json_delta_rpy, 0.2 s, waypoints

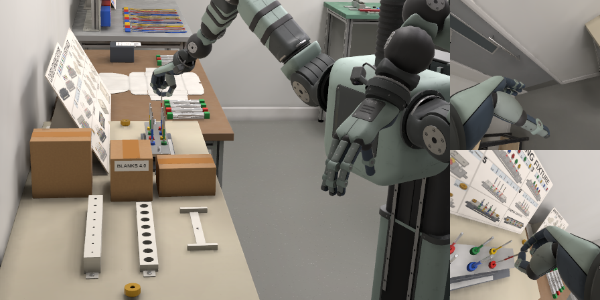R 229 -721 148, 6 -12 -99, 44 -89 13, 0, tips 14 31 90, 16 44 92, 5 36 59, -8 34 53. L 470 381 330, 0 0 -100, -97 -23 0, 81, tips 13 10 103, 18 -89 104, 3 -89 105, -11 -90 102. Base. Camera 1155 1148 718, -49 -80 -33, -86 51 4

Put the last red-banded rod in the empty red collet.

{"right": {"position": {"x": 0.4, "y": 0.0, "z": 0.2}, "thumb": {"thumb_x": 0.2, "thumb_y": 1.1, "thumb_z": -0.5}, "index": {"index_x": -0.1, "index_y": -1.3, "index_z": -0.7}, "middle": {"middle_x": -0.1, "middle_y": 0.0, "middle_z": -0.1}, "ring": {"ring_x": 0.0, "ring_y": 0.0, "ring_z": 0.8}}, "left": {"position": {"x": 0.5, "y": -0.1, "z": -0.2}, "rotation": {"roll": -0.1, "pitch": 0.0, "yaw": 0.0}}}
